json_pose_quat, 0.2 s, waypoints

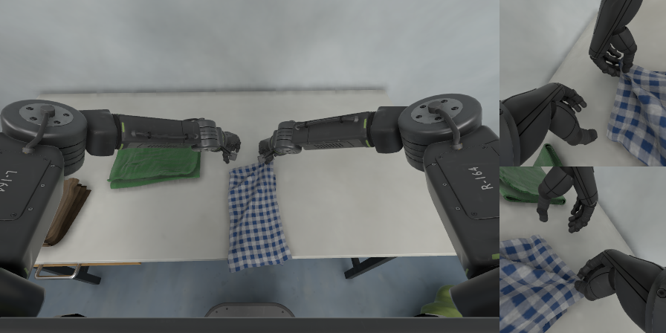R 581 -57 847, -10 -5 -99, 90 41 -11, 0, tips 15 37 102, 18 50 105, 3 49 105, -11 44 102, -23 45 92. L 595 60 864, -1 0 -100, -90 45 1, 42, tips 12 -12 104, 18 -66 105, 3 -67 105, -11 -67 102, -23 -68 92. Base. Head 0 54. Camera 128 0 1454, 58 0 -81, 0 -100 0
{"right": {"position": [0.581, -0.057, 0.847], "rotation": [0.030, -0.540, -0.840, 0.046], "gripper": 0.000, "thumb": [0.015, 0.037, 0.102], "index": [0.018, 0.050, 0.105], "middle": [0.003, 0.049, 0.105], "ring": [-0.011, 0.044, 0.102], "little": [-0.023, 0.045, 0.092]}, "left": {"position": [0.595, 0.060, 0.864], "rotation": [0.003, 0.526, -0.850, -0.003], "gripper": 0.042, "thumb": [0.012, -0.012, 0.104], "index": [0.018, -0.066, 0.105], "middle": [0.003, -0.067, 0.105], "ring": [-0.011, -0.067, 0.102], "little": [-0.023, -0.068, 0.092]}, "base": [0.000, 0.000, 0.000], "head": [0.000, 0.948]}

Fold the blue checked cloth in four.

{"right": {"position": [0.583, -0.058, 0.847], "rotation": [0.026, -0.540, -0.840, 0.045], "thumb": [0.015, 0.049, 0.097], "index": [0.017, 0.039, 0.101], "middle": [0.004, 0.044, 0.103], "ring": [-0.011, 0.045, 0.102], "little": [-0.023, 0.046, 0.092]}, "left": {"position": [0.597, 0.060, 0.864], "rotation": [-0.001, 0.526, -0.850, -0.001], "gripper": 0.045, "thumb": [0.012, -0.011, 0.104], "index": [0.018, -0.068, 0.105], "middle": [0.003, -0.068, 0.105], "ring": [-0.011, -0.068, 0.102], "little": [-0.023, -0.069, 0.092]}}
